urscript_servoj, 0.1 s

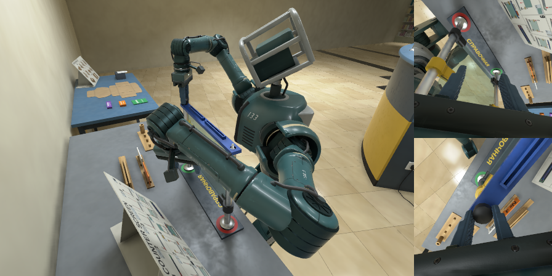R joints 148 37 -116 105 137 -93 77, 361 -155 393, -2 1 -100, 33 94 1, 31. L joints 122 67 -97 108 133 -97 -62, 357 243 340, -16 -40 -90, 94 -35 -1, 56. Torso joints 362. Base. Camera 340 710 721, -7 -85 -52, -100 9 0
servoj([2.5884, 0.6487, -2.0305, 1.8275, 2.3873, -1.6177, 1.3409]) # right
rq_move(183) # right
servoj([2.1319, 1.1636, -1.6876, 1.8770, 2.3226, -1.6970, -1.0801]) # left
rq_move(125) # left
set_torso([0.362])
set_base([0.000, 0.000, 0.0000])

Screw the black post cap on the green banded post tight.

servoj([2.5984, 0.6382, -2.0431, 1.8205, 2.3964, -1.6198, 1.8133]) # right
rq_move(191) # right
servoj([2.1314, 1.1644, -1.6877, 1.8765, 2.3225, -1.6974, -1.0811]) # left
set_base([0.000, 0.000, 0.0002])
